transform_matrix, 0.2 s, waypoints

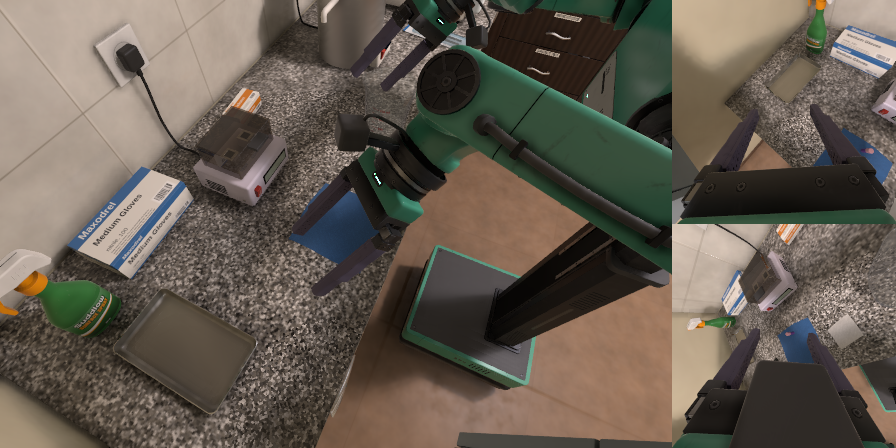R 480 85 1124, 53 34 -77, -48 -63 -61, 70. L 421 427 1122, 47 52 -71, 70 -72 -7, 76. Camera 323 575 1485, 22 -47 -86, -91 -42 0
right matrix: 0.696 -0.482 0.532 0.480 -0.698 -0.628 0.344 0.085 0.168 -0.611 -0.774 1.124; gripper: 0.070
left matrix: 0.545 0.696 0.468 0.421 0.467 -0.715 0.521 0.427 0.697 -0.065 -0.714 1.122; gripper: 0.076

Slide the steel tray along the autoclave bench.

right matrix: 0.831 -0.233 0.505 0.486 -0.459 -0.799 0.388 0.110 0.313 -0.554 -0.771 1.114; gripper: 0.064
left matrix: 0.439 0.801 0.408 0.438 0.577 -0.599 0.555 0.447 0.689 -0.009 -0.725 1.107; gripper: 0.067
